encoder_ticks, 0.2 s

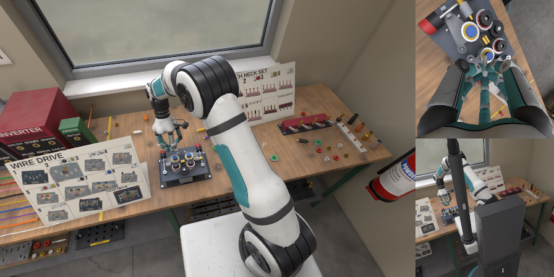R joints -21 44 86 8 72 -74, 529 218 994, -39 -1 -92, -2 100 -1, 9, tips 0 -16 145, 16 -5 145, 8 10 146, -5 8 145, -11 -4 146. Torso joints 764. Base. Camera 16 171 1702, 59 -14 -80, -23 -97 0
1807,2548,3030,2138,2864,1208,9,0,-16,145,16,-5,145,8,10,146,-5,8,145,-11,-4,146,764,0,0,2048

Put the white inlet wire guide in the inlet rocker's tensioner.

1766,2590,2968,2171,2913,1046,18,0,7,130,-15,4,121,-15,-16,118,14,-18,119,21,12,117,764,0,0,2048
